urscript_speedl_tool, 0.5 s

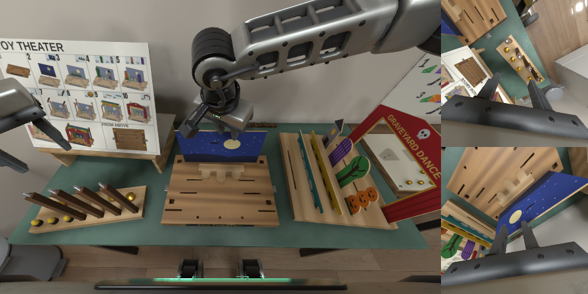R 19 305 286, 14 96 25, -86 -1 51, 30. L -330 245 175, 0 100 0, -71 0 -71, 60. Base. Head 0 52. Camera 531, 0 79 61, 100 0 0

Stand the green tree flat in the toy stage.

speedl(in_tool([-0.101, -0.165, -0.041, 0.33, 0.12, 1.23]), a=5) # right
rq_move(186) # right
speedl(in_tool([0.000, 0.000, 0.000, 0.00, 0.00, 0.00]), a=5) # left
rq_move(117) # left
set_base([0.000, 0.000, 0.000])
set_head([0.00, 0.00])
